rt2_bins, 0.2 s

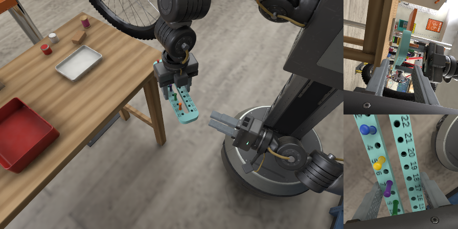R 359 -429 73, 0 -1 -100, -79 62 -1, 59. L 389 -290 64, 2 -100 0, 0 0 100, 38. Camera 700 -224 612, -42 -28 -86, -50 86 -4

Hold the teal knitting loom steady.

0 126 137 126 128 126 100 151 128 128 128 128 128 128 167
